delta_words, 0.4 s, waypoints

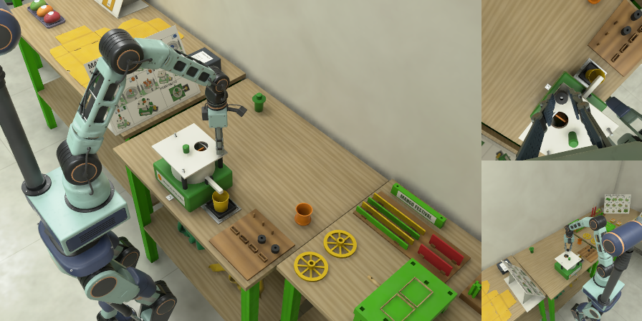R -76 1288 1306, 1 100 1, 6 1 -100, 35. Base. Camera 2264, 0 72 69, 100 0 0

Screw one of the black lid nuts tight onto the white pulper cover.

R down 1 tipnear 1 ccw 55 close 1 B500500500
